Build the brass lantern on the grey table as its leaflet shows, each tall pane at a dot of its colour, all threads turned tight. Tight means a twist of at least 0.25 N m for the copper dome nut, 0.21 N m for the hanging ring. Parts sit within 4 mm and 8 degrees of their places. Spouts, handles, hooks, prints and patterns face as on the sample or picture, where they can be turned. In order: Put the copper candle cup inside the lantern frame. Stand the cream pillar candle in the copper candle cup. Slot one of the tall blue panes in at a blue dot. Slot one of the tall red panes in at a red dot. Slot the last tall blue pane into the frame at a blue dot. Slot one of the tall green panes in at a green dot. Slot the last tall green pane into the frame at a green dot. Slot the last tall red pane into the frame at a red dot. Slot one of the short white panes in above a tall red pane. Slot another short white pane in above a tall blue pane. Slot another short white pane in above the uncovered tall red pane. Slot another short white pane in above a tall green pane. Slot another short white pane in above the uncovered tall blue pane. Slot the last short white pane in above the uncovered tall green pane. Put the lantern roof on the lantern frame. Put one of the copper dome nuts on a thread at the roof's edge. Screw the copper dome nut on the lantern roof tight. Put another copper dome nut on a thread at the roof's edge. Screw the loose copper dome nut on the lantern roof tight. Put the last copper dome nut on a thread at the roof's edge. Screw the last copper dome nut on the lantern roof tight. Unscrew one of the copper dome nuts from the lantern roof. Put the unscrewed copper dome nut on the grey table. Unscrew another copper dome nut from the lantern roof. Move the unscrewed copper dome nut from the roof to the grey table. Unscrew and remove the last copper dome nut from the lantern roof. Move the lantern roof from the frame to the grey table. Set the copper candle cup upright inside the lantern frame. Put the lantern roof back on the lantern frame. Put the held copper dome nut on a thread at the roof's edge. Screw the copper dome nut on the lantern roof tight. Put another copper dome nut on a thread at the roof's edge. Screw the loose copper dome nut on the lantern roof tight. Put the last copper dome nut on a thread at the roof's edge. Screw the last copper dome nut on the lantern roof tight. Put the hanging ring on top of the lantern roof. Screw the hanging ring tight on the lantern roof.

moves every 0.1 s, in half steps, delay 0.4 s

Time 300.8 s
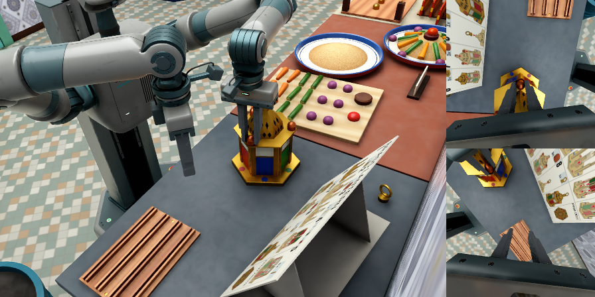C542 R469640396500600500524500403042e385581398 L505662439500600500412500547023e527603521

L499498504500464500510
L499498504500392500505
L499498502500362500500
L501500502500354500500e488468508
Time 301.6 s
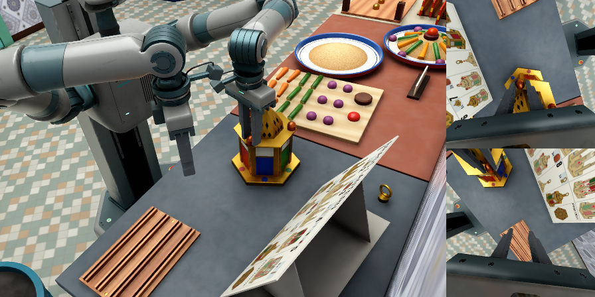C542 R469640396500600500524500403042e384581398 L505662439500600501420500560028e528605520

L501498502499530498488
L499500502498598501500e510526493
L499500502498628501500
L501500504500636500500
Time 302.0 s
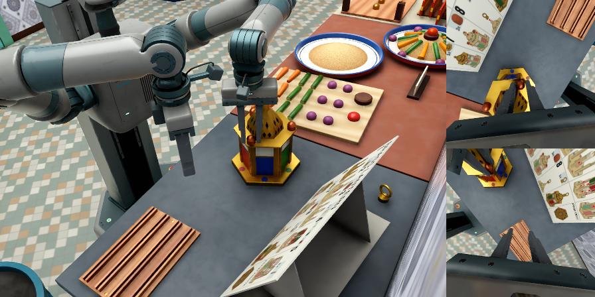C542 R469640396500600500524500403042e384581398 L505662439500600500400500496028e526600522

L501500504500638500500
L501500504500638500500
L499498504500630500500
L499498504500594500500
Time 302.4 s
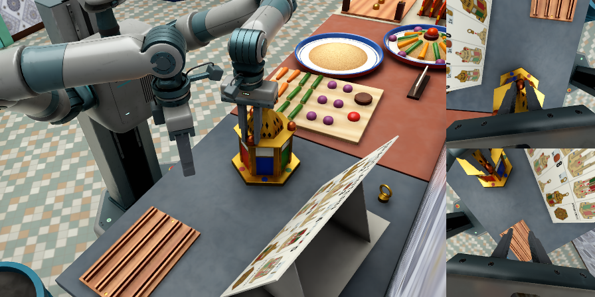C542 R469640396500600500524500403042e385581398 L505662439500600500414500552022e527604521

L499498504500552500500
hold
hold
hold
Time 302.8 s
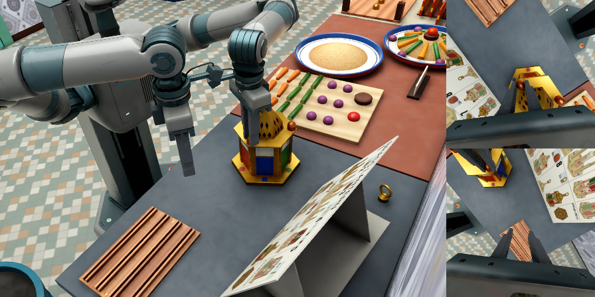C542 R469640396500600500524500403042e384581398 L505662439500600500464500593022e529608520

hold
L499498504500456500510e497488503
L499498504500412500505
L499498504500378500500
L501498502500366500500
